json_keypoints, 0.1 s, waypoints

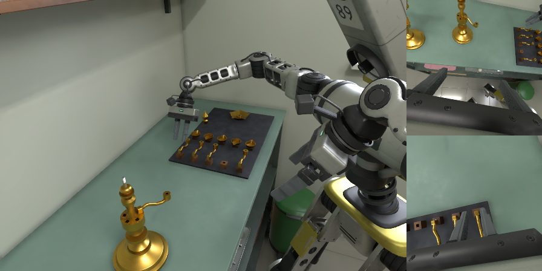R 383 -530 98, 33 36 -87, 73 -69 0, 25. L 313 47 327, 37 -44 -82, -76 -65 0, 110. Base. Camera 593 381 665, -27 -81 -52, -94 34 -3
{"right": {"points": [343.1, -572.8, 203.1, 366.5, -514.2, 98.5, 399.6, -545.4, 98.3]}, "left": {"points": [268.1, 99.2, 424.7, 263.5, 4.8, 326.3, 362.7, 88.8, 326.9]}, "base": [0.0, 0.0, 0.000]}

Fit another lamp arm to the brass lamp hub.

{"right": {"points": [341.3, -577.0, 188.6, 364.4, -518.9, 83.7, 397.5, -550.0, 83.6]}, "left": {"points": [269.0, 98.6, 424.9, 264.2, 4.4, 326.3, 363.1, 88.8, 326.6]}}
